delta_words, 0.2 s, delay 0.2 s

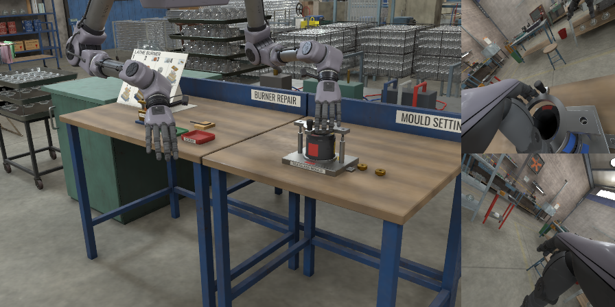R -176 410 1162, 5 95 -29, 21 -30 -93, 96, tips 15 -12 123, 26 105 124, 5 106 125, -16 106 122, -40 102 103. L 271 419 1428, -4 100 -1, 18 2 98, 96, tips 15 13 122, 26 -107 124, 5 -107 124, -16 -100 121, -39 -98 105. Base. Camera 552, -1 33 94, 100 4 0

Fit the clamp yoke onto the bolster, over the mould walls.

R right 0 L down 5 close 7t497479502i499514504m500515501r501512501l500499500
